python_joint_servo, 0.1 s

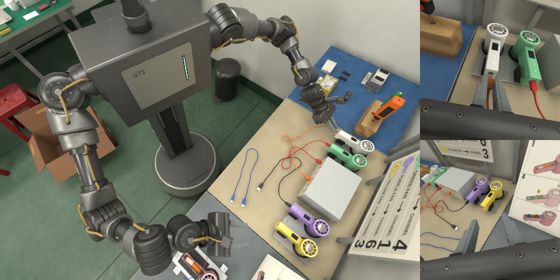R joints 50 18 -33 94 -70 -30 -113, 631 -32 221, 45 67 -59, 83 -55 0, 43. L joints -16 65 -8 97 -6 -28 -105, 505 622 64, 79 23 -57, 28 -96 0, 11. Torso joints 783. Base. Camera 593 -111 894, -39 22 -89, 54 84 -2
right.servo_j([0.875, 0.318, -0.581, 1.649, -1.219, -0.524, -1.973])
right.gripper.move(0.043)
left.servo_j([-0.274, 1.142, -0.131, 1.700, -0.098, -0.484, -1.827])
left.gripper.move(0.011)
torso.move(0.783)
base.move(0.000, 0.000, 0.000)

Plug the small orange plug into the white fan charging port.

left.servo_j([-0.246, 1.136, -0.141, 1.681, -0.113, -0.478, -1.830])
left.gripper.move(0.000)
